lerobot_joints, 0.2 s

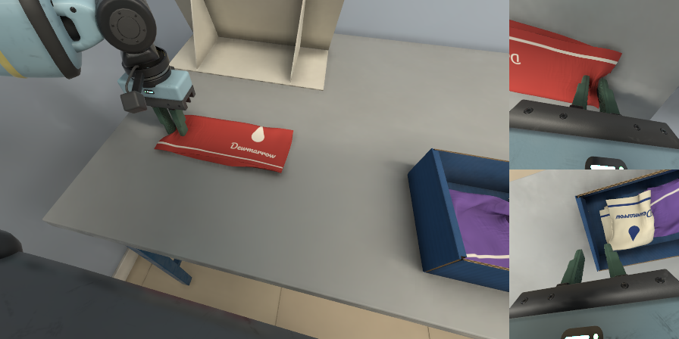R joints 139 80 -81 103 -82 110 -156, 446 -486 139, 1 1 -100, 0 100 1, 35. L joints 137 52 -103 105 97 -82 52, 528 260 13, 1 -6 -100, -1 100 -6, 18. Torso joints 254. Base. Head 14 55. Camera 229 18 362, 56 14 -82, 24 -97 0
{"right_j1.pos": 139.4, "right_j2.pos": 80.5, "right_j3.pos": -81.0, "right_j4.pos": 102.6, "right_j5.pos": -82.5, "right_j6.pos": 110.3, "right_j7.pos": -156.4, "right_grip.pos": 32, "left_j1.pos": 137.5, "left_j2.pos": 51.8, "left_j3.pos": -102.8, "left_j4.pos": 105.0, "left_j5.pos": 97.4, "left_j6.pos": -81.6, "left_j7.pos": 52.4, "left_grip.pos": 16, "t1.pos": 253.5, "forward.pos": 0.0, "left.pos": 0.0, "turn_left.pos": 0.0, "pan.pos": 14.1, "tilt.pos": 55.1}

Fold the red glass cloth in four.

{"right_j1.pos": 139.4, "right_j2.pos": 80.4, "right_j3.pos": -81.0, "right_j4.pos": 102.5, "right_j5.pos": -82.5, "right_j6.pos": 110.3, "right_j7.pos": -156.4, "right_grip.pos": 32, "left_j1.pos": 137.0, "left_j2.pos": 51.3, "left_j3.pos": -102.9, "left_j4.pos": 105.0, "left_j5.pos": 97.3, "left_j6.pos": -81.4, "left_j7.pos": 53.0, "left_grip.pos": 13, "t1.pos": 253.4, "forward.pos": 0.0, "left.pos": 0.0, "turn_left.pos": 0.0, "pan.pos": 14.1, "tilt.pos": 55.1}
